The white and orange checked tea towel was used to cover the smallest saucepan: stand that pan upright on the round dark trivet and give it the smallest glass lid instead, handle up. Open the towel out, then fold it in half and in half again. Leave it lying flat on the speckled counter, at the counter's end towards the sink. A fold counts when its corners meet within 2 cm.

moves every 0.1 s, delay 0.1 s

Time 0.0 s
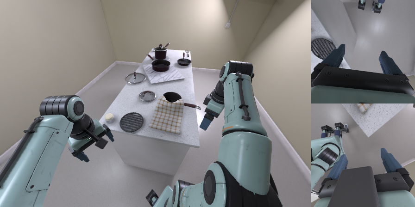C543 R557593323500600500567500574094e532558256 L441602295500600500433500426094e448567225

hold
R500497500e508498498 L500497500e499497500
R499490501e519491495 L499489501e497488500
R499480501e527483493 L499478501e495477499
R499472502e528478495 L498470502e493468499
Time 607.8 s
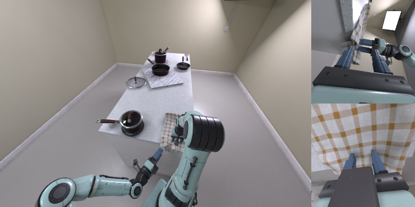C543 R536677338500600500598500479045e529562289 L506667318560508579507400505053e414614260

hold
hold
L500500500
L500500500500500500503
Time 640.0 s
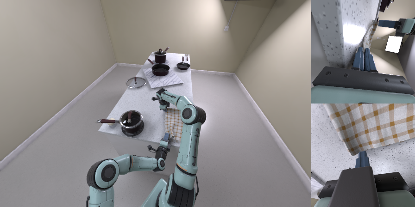C543 R521669405513597519473522406000e543591328 L519674352532521592508402520007e448612276

R511516503495500509500e516515506
R509510510
R508505514
R507503515
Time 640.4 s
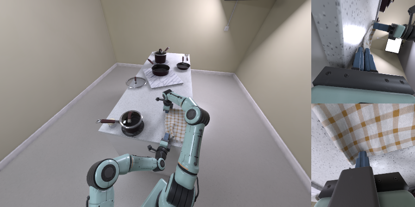C543 R524673407505599514471515405000e547596330 L519674352532521592508402520007e448612276

R507501514
R508501513
R508501513
R507501513
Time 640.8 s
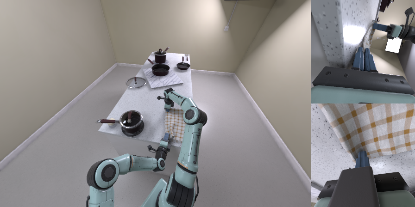C543 R527674411505599514471515405000e546600333 L519674352532521592508402520007e448612276

R507500513
R507500512
R507498511
R506494509
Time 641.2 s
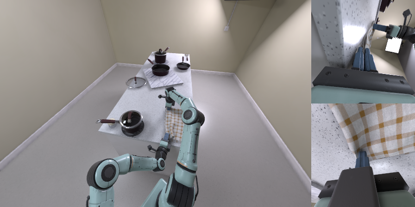C543 R529673415505599514471515405000e545603335 L519674352532521592508402520007e448612276

R503485507
R501477504500500500510
R496474502501500497509
R493476500502500493514
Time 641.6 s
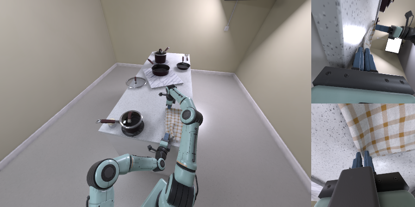C543 R530667417506599514471516406008e543603336 L519674352532521592508402520007e448612276

R486483497503501487500
R482490495504501482518e479490499
R479495495505501479500e475492501
R479497495505501479507
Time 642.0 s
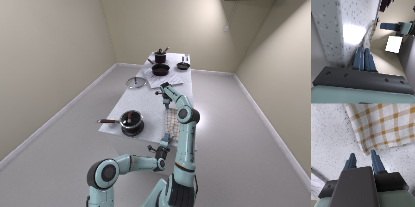C543 R524663416524595518474524407043e537599335 L520674352532521592508402520007e448612276

R482497496504501482500
R487498497503501487500
R493500498502501492500
hold
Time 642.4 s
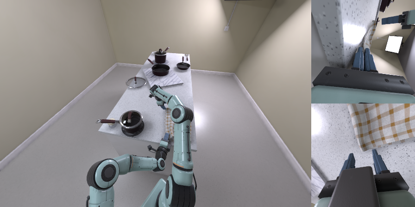C543 R519662414540589522478532408050e530598336 L520674352532521592508402520007e448612276

hold
hold
R502499497499497501500
R505498493498494501504
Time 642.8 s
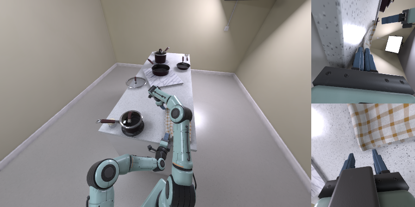C543 R519662414541589522479533408050e530598336 L520674352532521592508402520007e448612276

R511495486496488502500
R515494481494483502503
R518492476493479502500
R518492474492478502500
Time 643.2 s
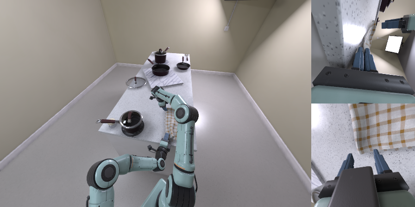C543 R523660410536590523491528404057e534593332 L519674352532521592508402520007e448612276

R518492473492478502500
R519493473492478502505
R519495471494477500500
R519497468495477499500
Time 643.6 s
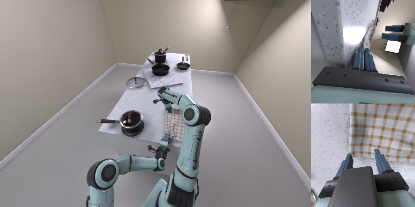C543 R530657399527593524520519404062e541580319 L519674352532521592508402520007e448612276

R518499465497477497500
R518500463499477495505
R518501462500477494500
R518502462500477494500
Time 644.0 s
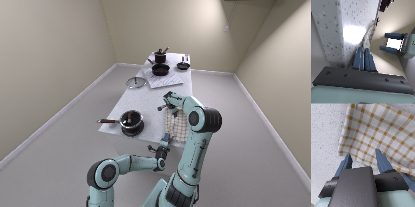C543 R535657389524593529543516411067e540572308 L519674352532521592508402520007e448612276

R518502462500477494500
R518502462500477494505
R518502461501477494500e470484461
R518502461501477494503
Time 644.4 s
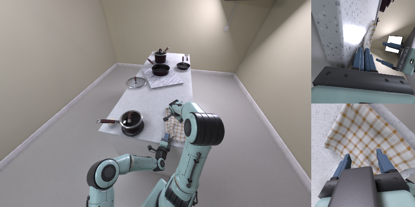C543 R541658374522591536569512429072e529562291 L519674352532521592508402520007e448612276

R518502461501477493500
R518501462501477493500
R518502462501477494500
R518502462500477494505
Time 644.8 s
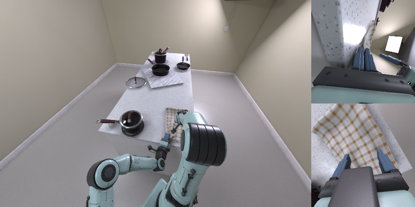C543 R548658360518588543586507450075e526559278 L520674352532521592508402520007e448612276

R517502463500477494500
R517502465500479494500
R514502471500483495500
R510502479500488497500
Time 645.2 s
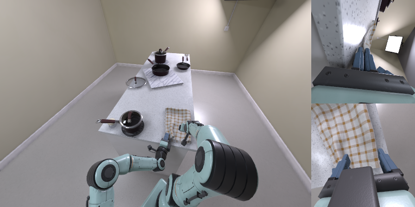C543 R553659348512587548596501473080e533559265 L519674352532521592508402520007e448612276

R505502489500493498500
hold
hold
hold
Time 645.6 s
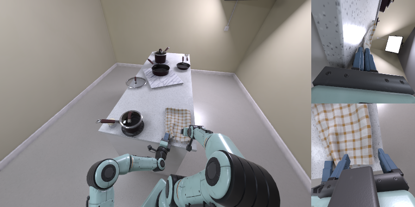C543 R554659345510587549598500480080e536559261 L519674352532521592508402520007e448612276

R502499498500501503500
R503498496501502507500
R504496493502504514500
R505495491503505519500
R505495489504505522500
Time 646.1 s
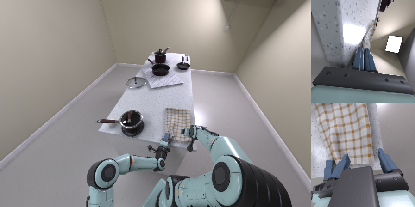C543 R555658344504587550597509477080e544561255 L520674352532521592508402520007e448612276

R505495489504505523500
R505495489504505523500
R505495489504505523500
R506495488504505523500
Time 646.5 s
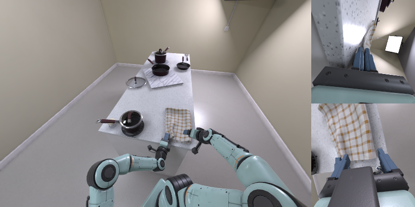C543 R557656340484582554589536472080e558570244 L519674352532521592508402520007e448612276

R505495488504505523500
R503496490504506523500
R500497492504506523500
R497499495505506522500
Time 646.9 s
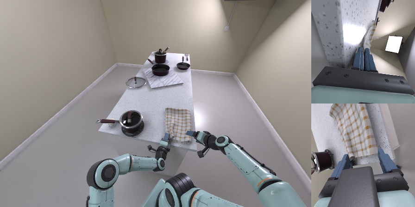C543 R558655336466572560574560470080e568580233 L519674352532521592508402520007e448612276

R494500496505506522500
R491502497506506522500
R490502497505506522500
R490502498505506522500
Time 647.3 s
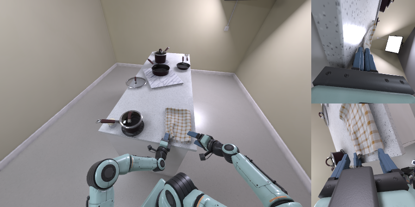C543 R556655335454557568553579470080e576593226 L519674352532521592508402520007e448612276

R491501498505506522500
R491501498506506523500
R491502498506506522500
R491503498505506520500e508535487
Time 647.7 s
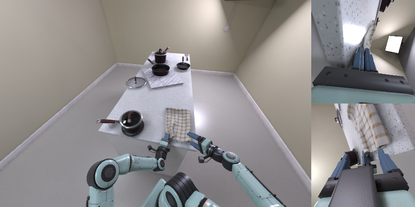C543 R553655334446539575528592473080e581607220 L519674352532521592508402520007e448612276

R491506499504505517500e506526493
R492513501502503511500e508517501
R491520504e512515507
R493522505e512510511
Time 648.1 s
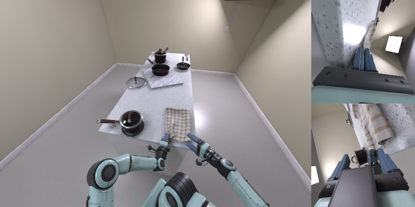C543 R550658334444525579509597476080e584615219 L520674352532521592508402520007e448612276

R494519504e510506511
R496513502500500500500e506502508
R498507501
hold
